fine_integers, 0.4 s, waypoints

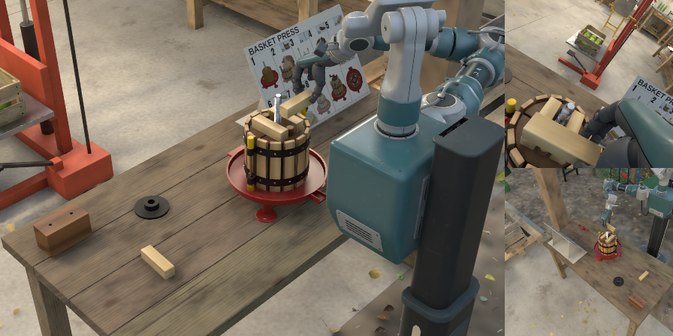R 458 -232 301, 0 15 -99, 100 -2 0, 23, tips 15 28 124, 24 66 126, 6 66 125, -10 43 56, -22 42 51. Base. Camera -572 988 1258, 57 -57 -59, -71 -71 0
45825,-23229,30116,-21630,-21304,-1612,2303,1541,2771,12402,2363,6560,12552,626,6588,12476,-1017,4338,5566,-2215,4157,5073,0,0,0

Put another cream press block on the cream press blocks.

47448,-21946,28800,-21496,-21361,-1648,853,1748,4354,11926,2250,5663,12311,598,5984,12270,-1046,4276,5589,-2165,4163,5106,14,-18,-1
